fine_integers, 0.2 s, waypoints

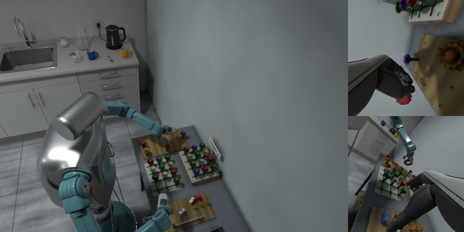R 412 -186 193, 5 25 -97, 19 95 26, 96, tips 15 -12 123, 21 106 124, 4 106 125. L 500 412 91, -7 58 -81, -99 -14 -2, 5, tips 16 -34 124, 21 -53 125, 5 -55 125. Base. Camera 343 -749 1424, 11 70 -70, 99 -9 6
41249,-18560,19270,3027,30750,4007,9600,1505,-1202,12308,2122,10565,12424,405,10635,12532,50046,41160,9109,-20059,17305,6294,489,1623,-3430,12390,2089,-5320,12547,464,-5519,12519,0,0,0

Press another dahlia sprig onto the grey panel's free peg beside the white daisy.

41272,-18570,19265,3026,30749,4018,9600,1500,-1198,12308,2123,10560,12426,403,10630,12534,50438,41723,7471,-18937,16574,7710,0,1714,-4034,12213,2057,-4923,12404,472,-5270,12405,12,-8,-2
